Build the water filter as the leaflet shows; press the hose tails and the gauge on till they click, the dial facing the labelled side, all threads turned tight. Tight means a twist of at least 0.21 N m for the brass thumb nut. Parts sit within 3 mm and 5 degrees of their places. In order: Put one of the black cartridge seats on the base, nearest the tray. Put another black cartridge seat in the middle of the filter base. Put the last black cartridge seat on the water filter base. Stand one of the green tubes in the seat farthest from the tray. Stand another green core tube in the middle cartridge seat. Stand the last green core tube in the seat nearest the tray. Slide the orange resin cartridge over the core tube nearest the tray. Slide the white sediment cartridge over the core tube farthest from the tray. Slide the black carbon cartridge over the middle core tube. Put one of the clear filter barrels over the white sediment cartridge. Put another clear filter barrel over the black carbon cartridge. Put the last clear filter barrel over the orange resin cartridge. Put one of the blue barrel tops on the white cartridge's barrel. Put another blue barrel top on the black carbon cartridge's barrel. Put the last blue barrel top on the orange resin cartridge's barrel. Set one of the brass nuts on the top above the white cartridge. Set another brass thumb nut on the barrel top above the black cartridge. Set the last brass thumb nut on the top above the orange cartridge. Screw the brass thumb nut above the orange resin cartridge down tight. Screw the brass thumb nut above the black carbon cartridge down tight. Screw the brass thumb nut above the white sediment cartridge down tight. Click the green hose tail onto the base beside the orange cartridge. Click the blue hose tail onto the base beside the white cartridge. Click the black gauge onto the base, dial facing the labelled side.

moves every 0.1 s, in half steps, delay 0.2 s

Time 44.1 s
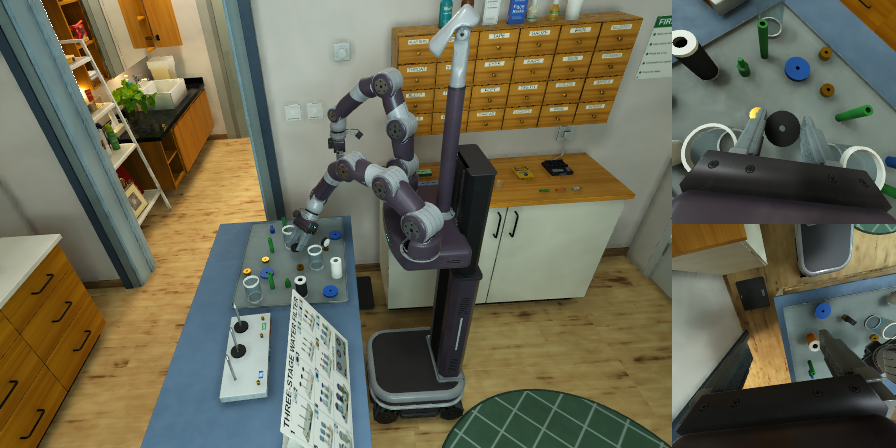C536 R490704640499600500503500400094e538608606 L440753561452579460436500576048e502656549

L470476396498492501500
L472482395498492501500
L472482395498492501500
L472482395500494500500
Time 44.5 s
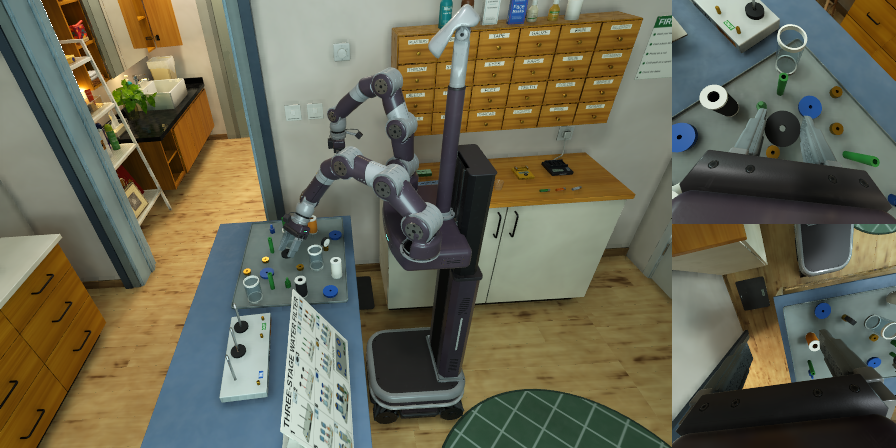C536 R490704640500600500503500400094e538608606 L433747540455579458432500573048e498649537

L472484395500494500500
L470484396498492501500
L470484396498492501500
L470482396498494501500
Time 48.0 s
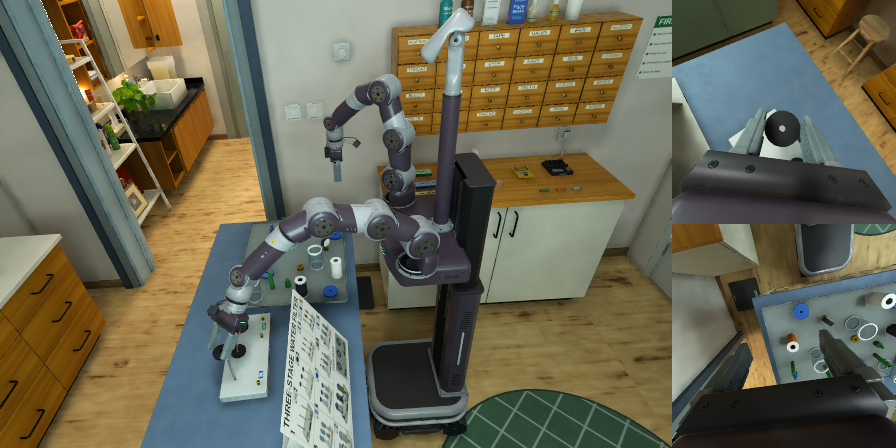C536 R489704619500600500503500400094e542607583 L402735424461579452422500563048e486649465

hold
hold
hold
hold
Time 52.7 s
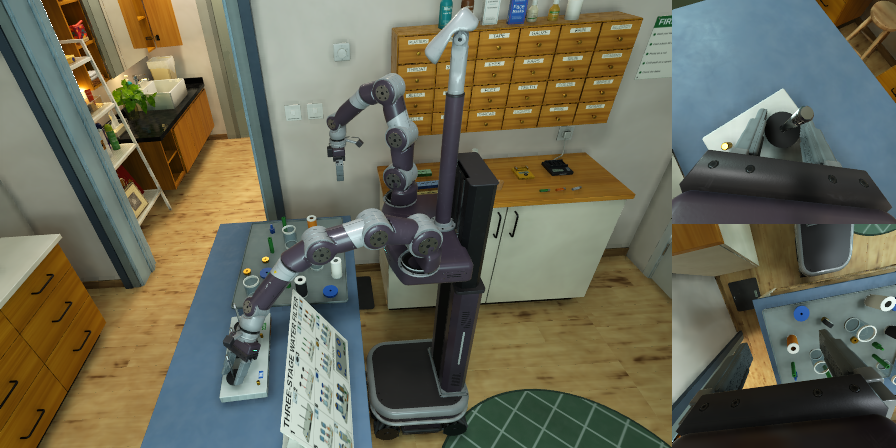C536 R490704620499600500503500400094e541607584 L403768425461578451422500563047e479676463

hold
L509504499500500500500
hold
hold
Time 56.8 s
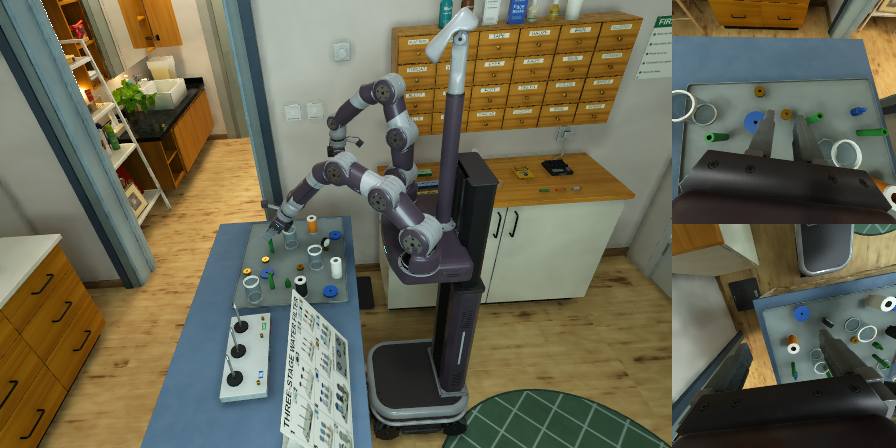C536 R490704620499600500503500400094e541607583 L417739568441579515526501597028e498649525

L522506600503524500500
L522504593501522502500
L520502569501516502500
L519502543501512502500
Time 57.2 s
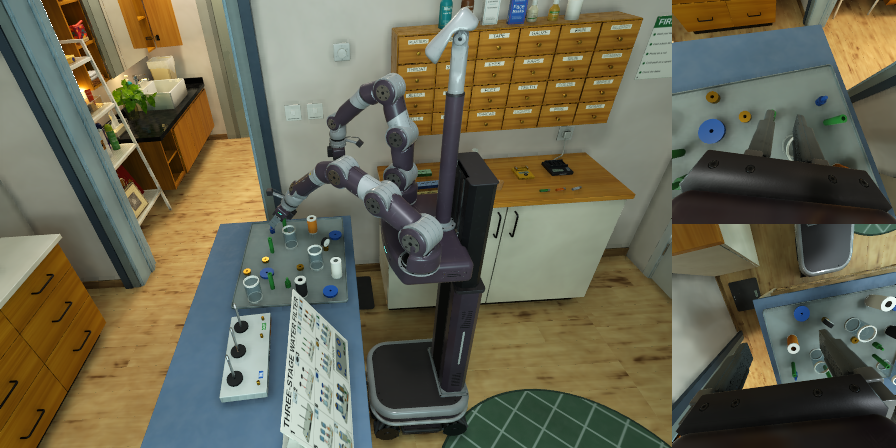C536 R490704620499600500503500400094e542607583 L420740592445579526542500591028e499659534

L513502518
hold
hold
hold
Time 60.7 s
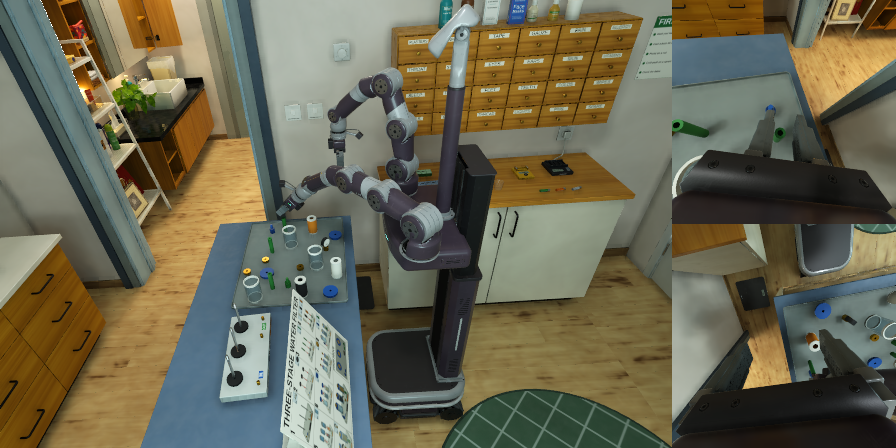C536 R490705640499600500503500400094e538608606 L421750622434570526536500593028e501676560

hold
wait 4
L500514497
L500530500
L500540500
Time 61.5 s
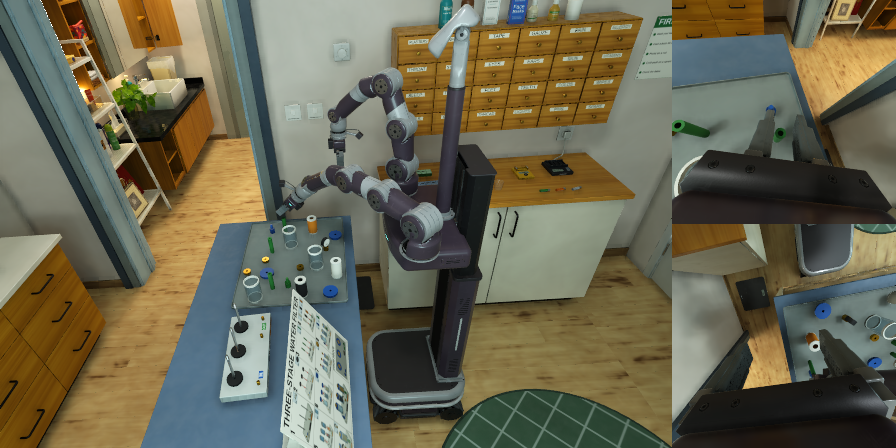C536 R490705640499600500503500400094e538608606 L421749622434570526536500593028e501677560

L502540499
L503534498
L503524498
L503512498
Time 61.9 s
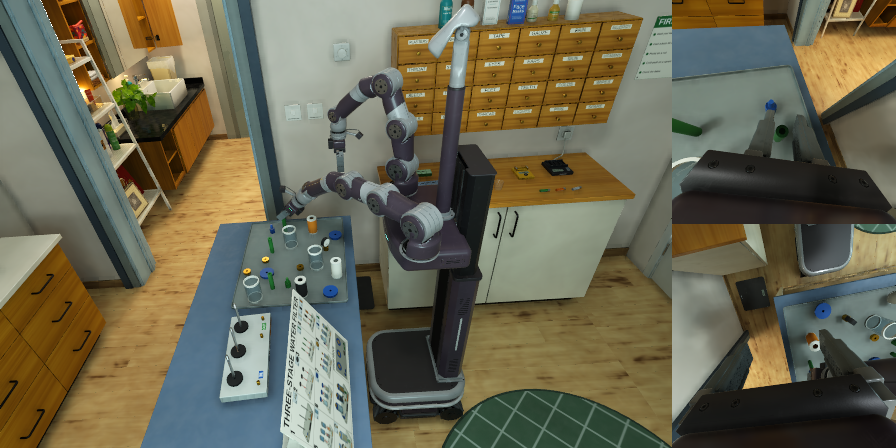C536 R490705640499600500503500400094e538608606 L420758622434570526536500593028e500686561

hold
hold
L502498496500500500493
hold
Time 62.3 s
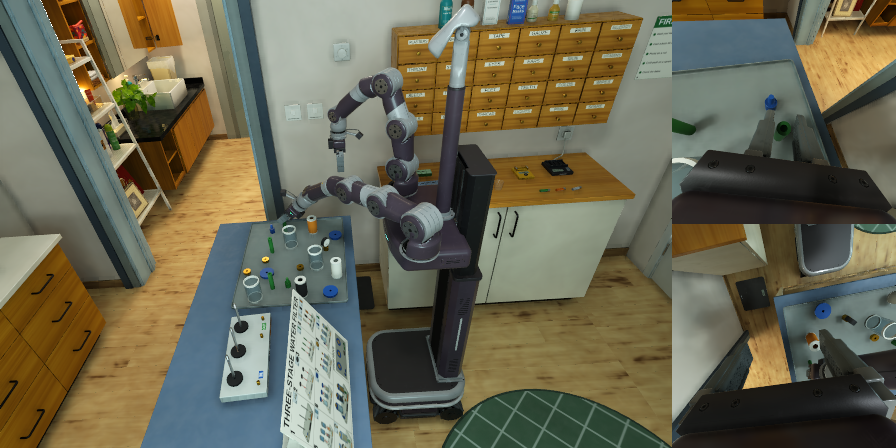C536 R490705640499600500503500400094e538608606 L421761622434570526536500593028e500688561

L503498498500500500493
hold
L503496498500500500493
hold
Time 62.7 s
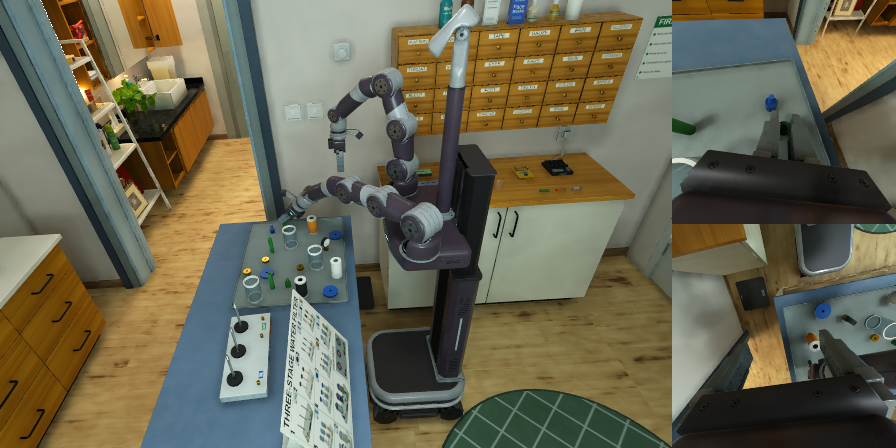C536 R490705640500600500503500400094e538608606 L421761622434570526536500593016e500688561

hold
L500498497500500500504
hold
hold
hold
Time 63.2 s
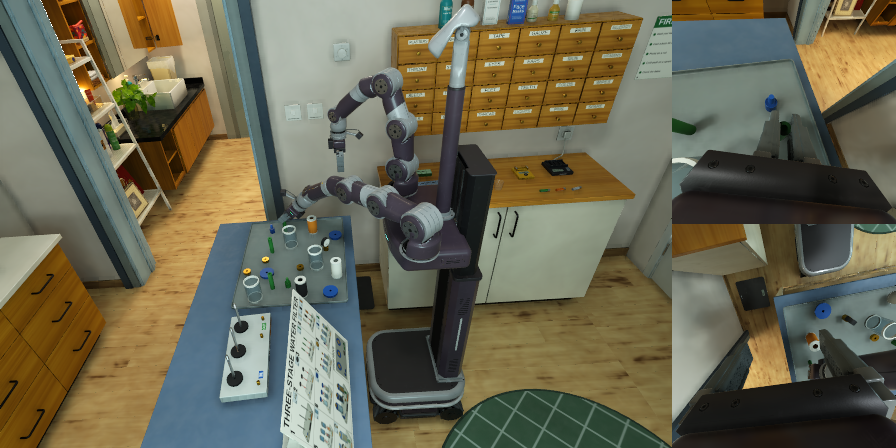C536 R490705640499600500503500400094e538608606 L420761622434571525536500593016e500688561

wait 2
L503468498
L503436498
L505410489500498500500
L504398478
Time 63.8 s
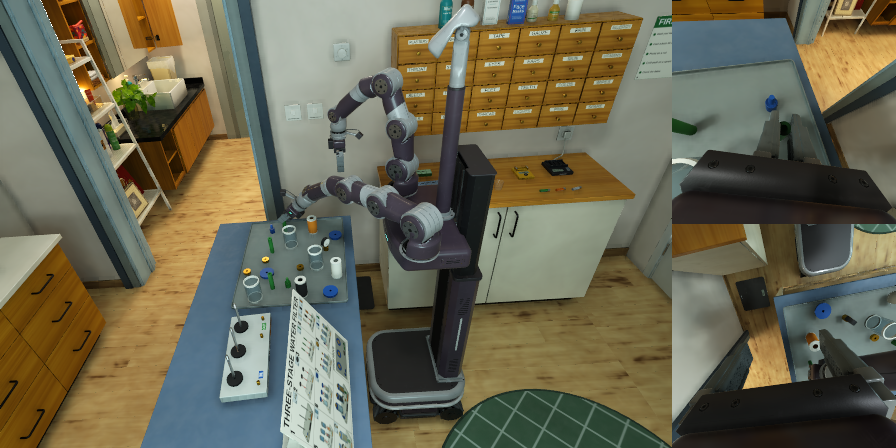C536 R490705640500600500503500400094e538608606 L420757622434570526536500593016e500682561

L499400457500494500500
L497416434499488498500
L493436411499484498500
L490458394499482498500
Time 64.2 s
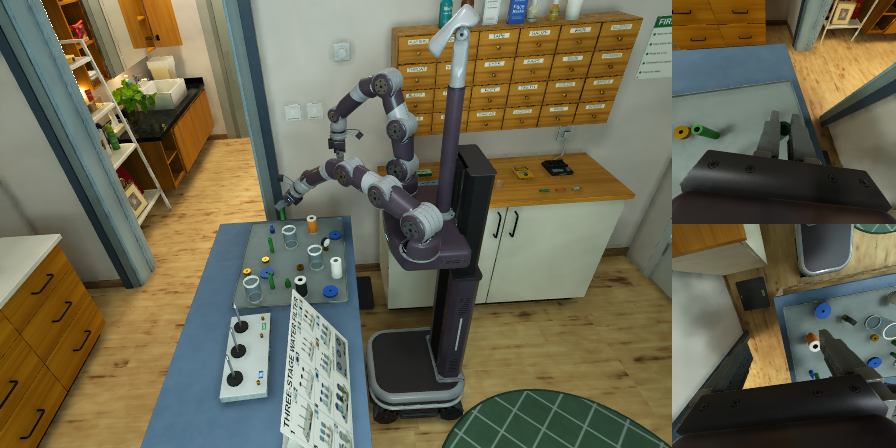C536 R490705640500600500503500400094e538608606 L420737616432570524533500594016e501661556

L490476387499482498500
L489486382500480500500
L490490379500480500500
L491490381497480500500
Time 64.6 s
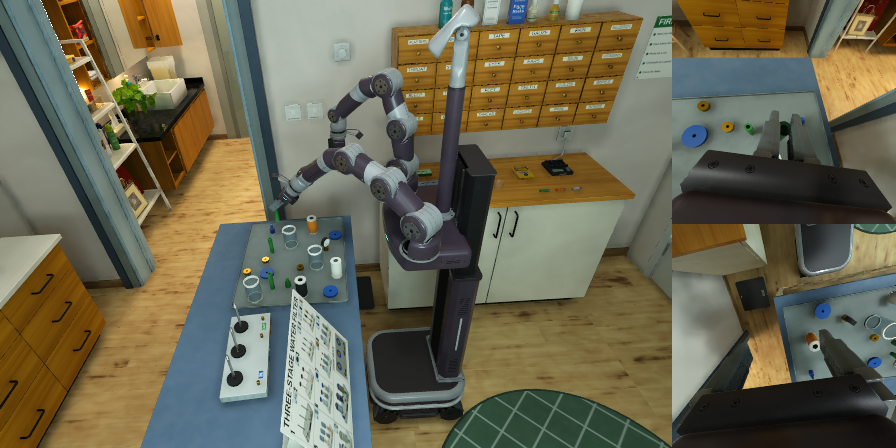C536 R490705640500600500503500400094e538608606 L417729594430570516522500598016e501648546

L491490381497478500500
L491492381500478500500
L491492381500478500500
L489490382499478498500
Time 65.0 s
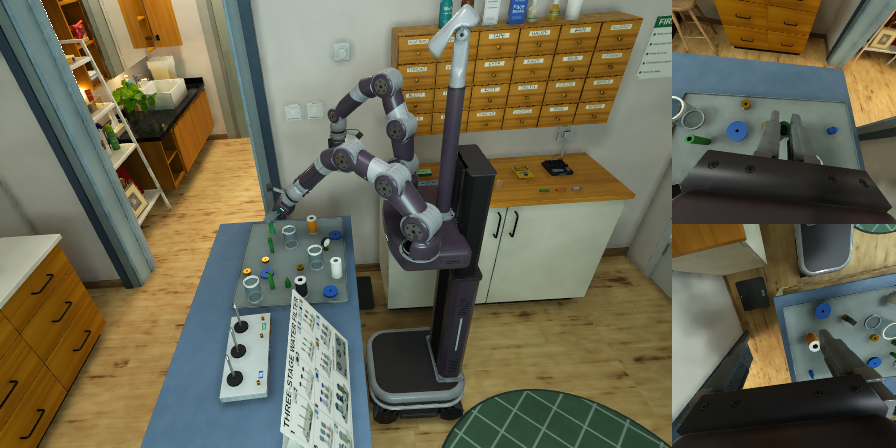C536 R490705640500600500503500400094e538608606 L415727569429570505507500600016e501641535

L491490381499478498500
L491490381500476500500
L491490381498476501500
L492490383498476501500
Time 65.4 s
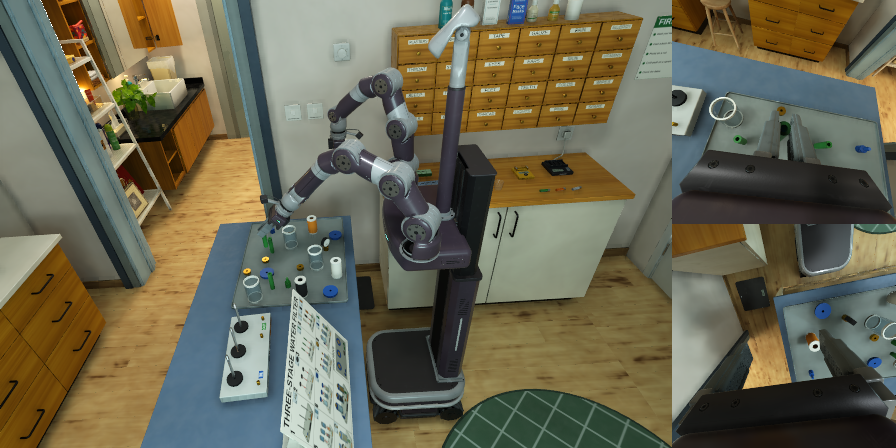C536 R490705640500600500503500400094e538608606 L412725541429570493489499599016e501637525

L492492383500476500500
L492490383500476500500
L491490381497476500500
L492490383497476500500
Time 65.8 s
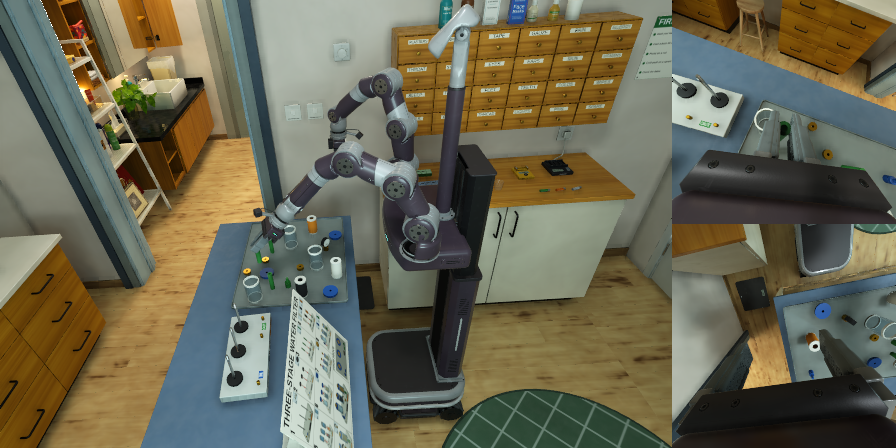C536 R490705640499600500503500400094e538608606 L410723520431570482474499597016e499635515

L492490383500476500500
L493490384500476500500
L493490384498476501500
L492488385498478501500
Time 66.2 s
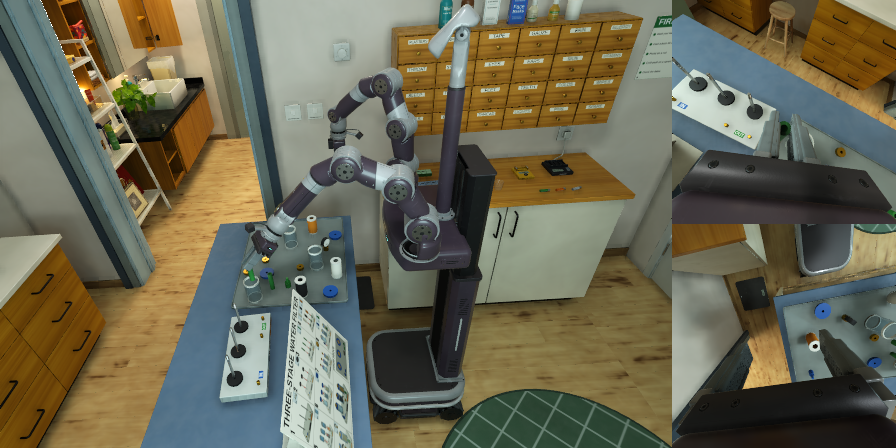C536 R490705640499600500503500400094e538608606 L408722494436571470458500591016e497635505

L492490385500478500500
L493490384500478500500
L495490386498480501500
L493488387498480501500
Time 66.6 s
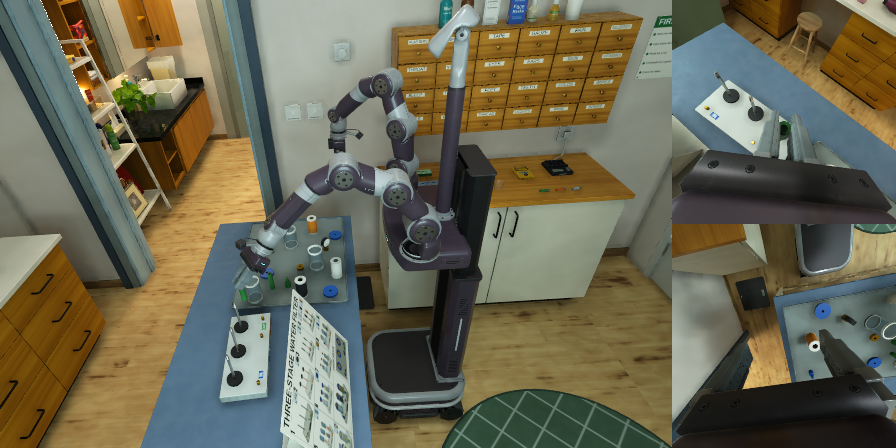C536 R490704640499600500503500400094e538608606 L405720467442571459442500581016e494636496

L493488387498478501500
L493488387498478501500
L492488393500480500500
L493492404500482500500
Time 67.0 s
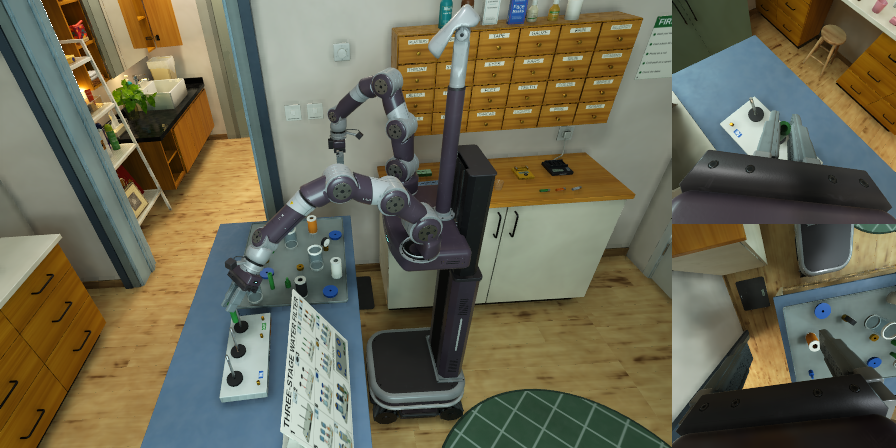C536 R490704639499600500503500400094e538608606 L404718445449571451431500573016e491641485

L496504426498488501500
L498516450498492501500
L499522474498494501500
L499524491
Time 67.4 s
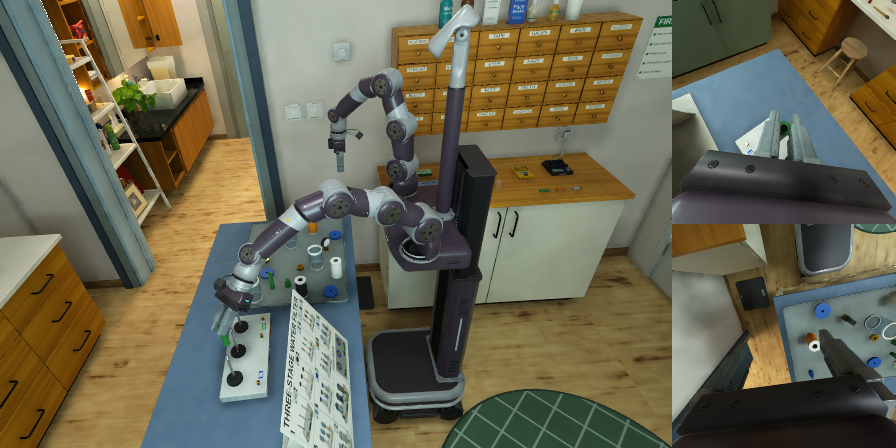C536 R490704639499600500503500400094e538608606 L402719426455571446424500564016e488647478

L500516500
hold
hold
hold
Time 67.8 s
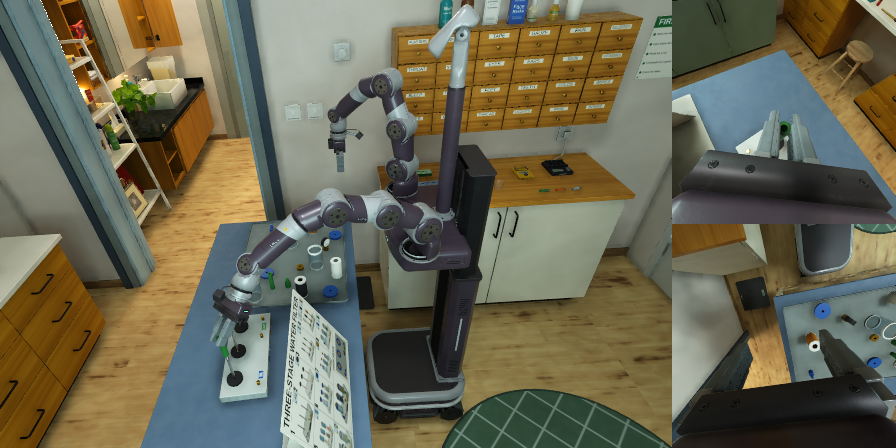C536 R490704639499600500503500400094e538608606 L402723424455570445422500563016e487651477

hold
hold
hold
L502498503
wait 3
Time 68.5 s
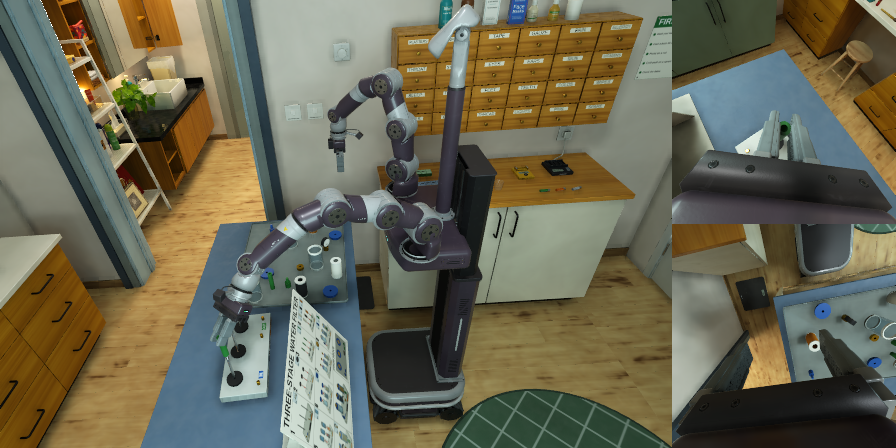C536 R490704639499600500503500400094e538608606 L402723425455570445422500563016e487650477

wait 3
L501504502
L498510501
L500512500
L503512500
hold
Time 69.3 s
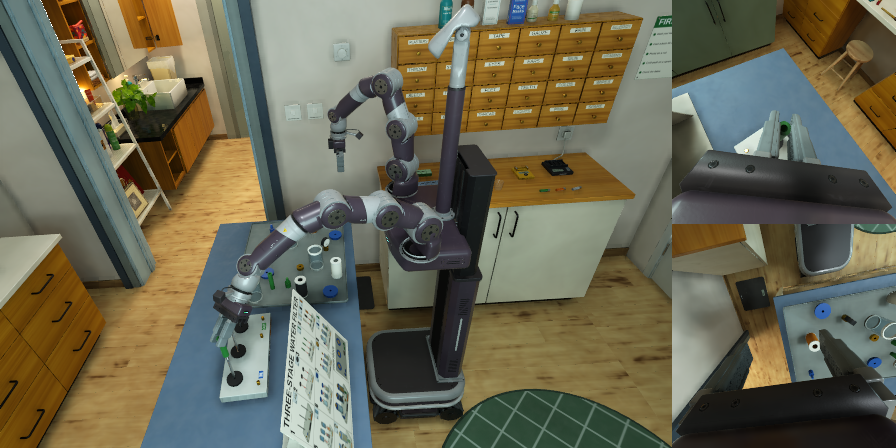C536 R490704639499600500503500400094e538608606 L402725425455570445422500563016e486652477

L500504500
hold
hold
hold
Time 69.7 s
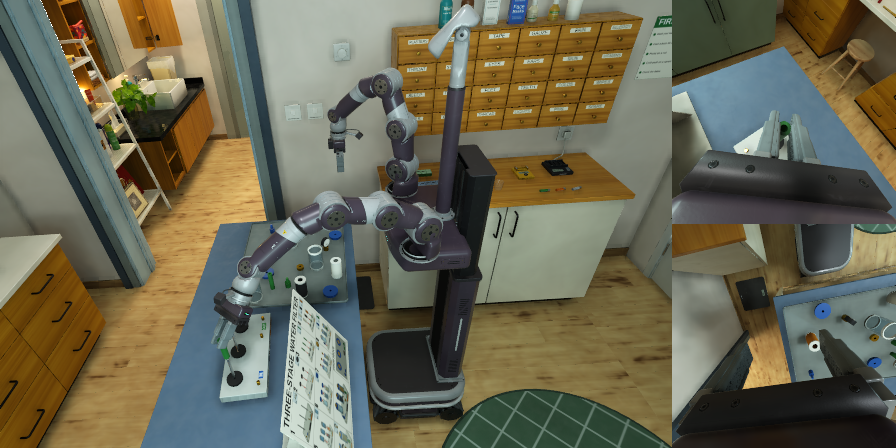C536 R490704639500600500503500400094e538608606 L402726425456571445422500563016e486653477

L501518502
L501538502
L500550500
L503562500
L499566498
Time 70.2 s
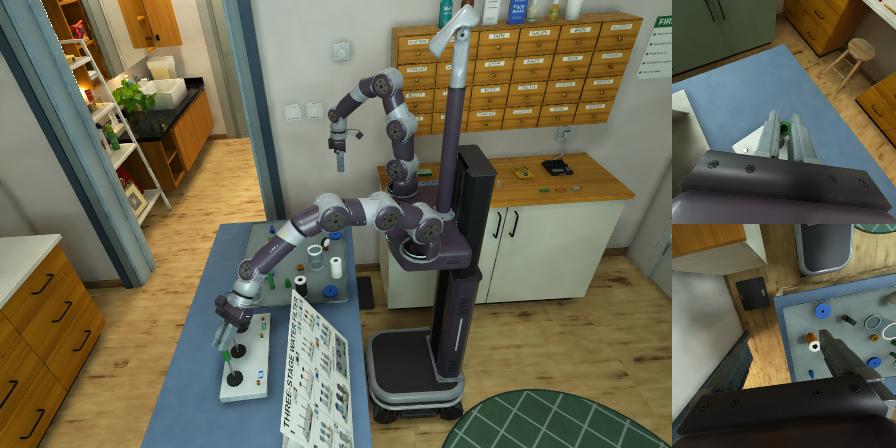C536 R491704640499600500503500400094e538608606 L402730425455570444422500563016e484656477

L500556500
L500550500
L498552501
L498544501
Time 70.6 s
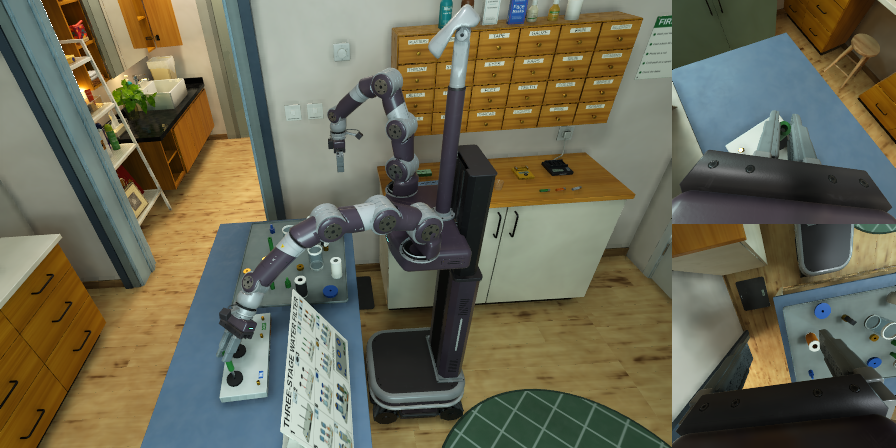C536 R490704639499600500503500400094e538608606 L402744425456571445422500563016e482665476

L498536501
L497520500
hold
hold
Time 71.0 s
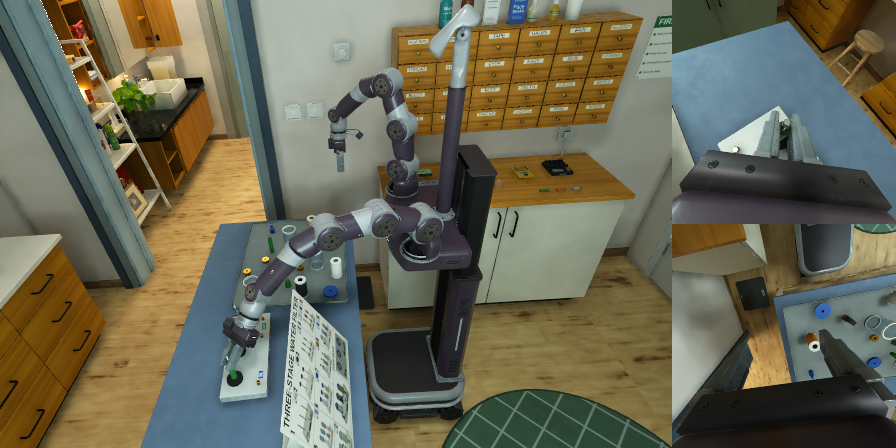C536 R490704639499600500503500400094e538608606 L402753425455571445422500563016e481671476

hold
L498502501500500500510
L498502501500500500509
L502500499
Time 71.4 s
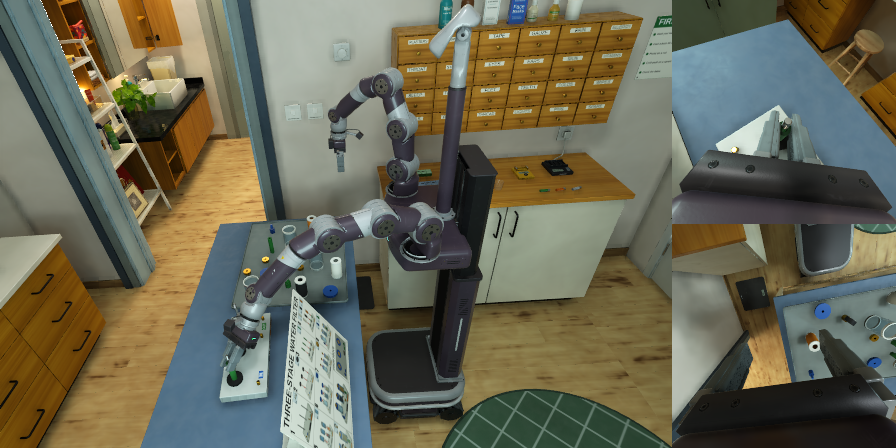C536 R490704639499600500503500400094e538608606 L402753425455570445422500563026e481672476

hold
L504478499
L506454501
L504428502
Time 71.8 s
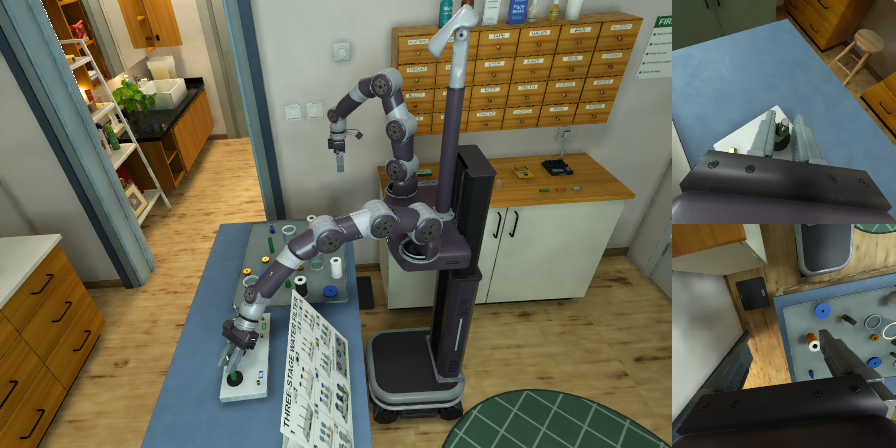C536 R490704639499600500503500400094e538608606 L401752425456570445422500563025e481671476

L502406503
L504402512500502500500
L504414527502506499500
L505438548503510498500
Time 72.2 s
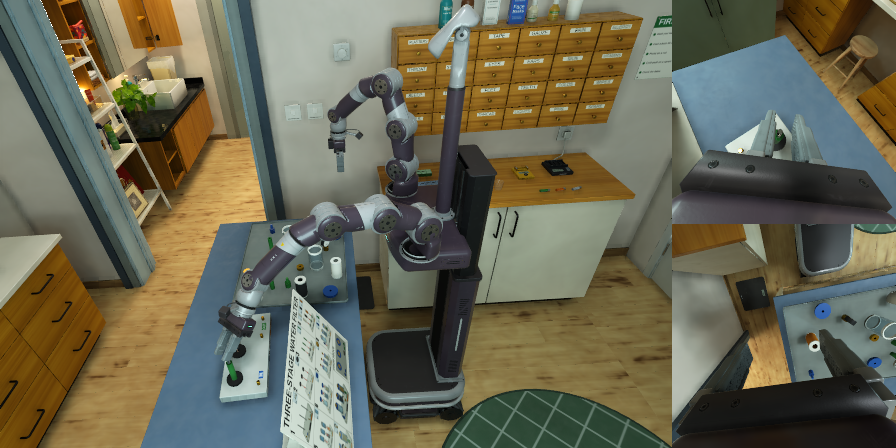C536 R490704639500600500503500400094e538608606 L402734426455570445423500563025e484657477

L505462573503512498500
L506484594502516496503
L508502607502518496500
L509510612505520497500
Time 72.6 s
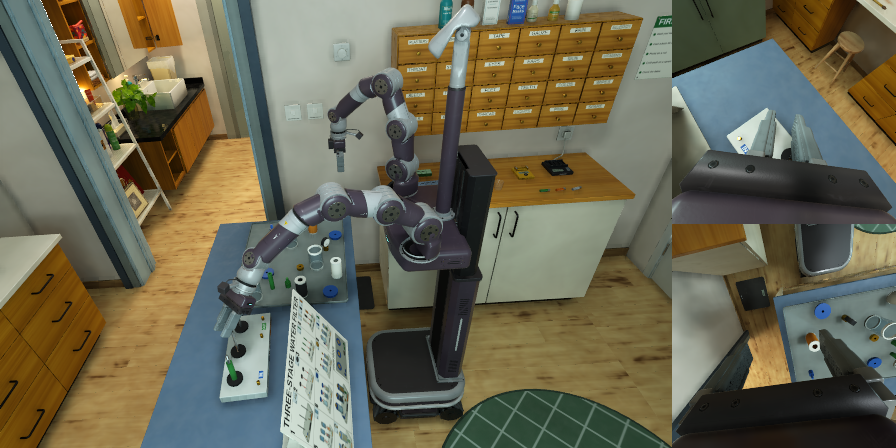C536 R490704639500600500503500400094e538608606 L402725440451572450429500570028e488646484

L507514613505520497500
L507514613504520495500
L509514612504520495500
L510514613504522495500
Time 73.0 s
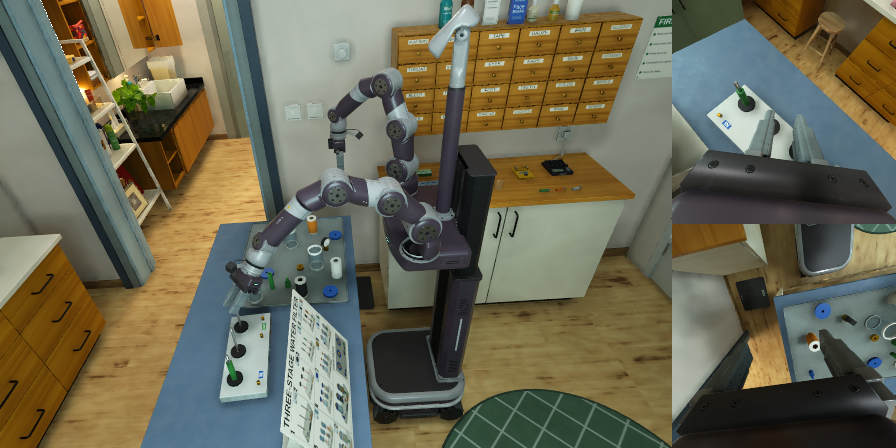C536 R490704640500600500503500400094e538608606 L403728464446574459440500580028e489642494

L508514615504522495500
L508516615504522495500
L508514615504524495500
L510514613504524495500
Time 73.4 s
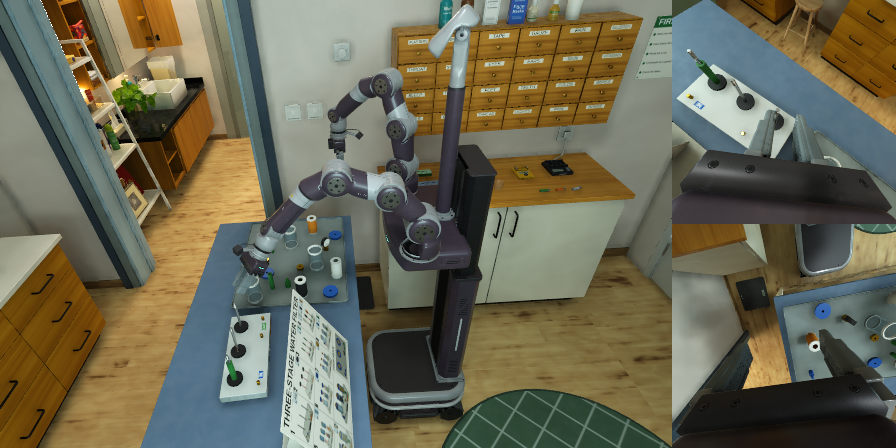C536 R490704640500600500503500400094e538608606 L404731488443576469453501588028e490641504

L509514612504524495500
L509512612502524496500
L510514613502524496500
L510514613504522495500
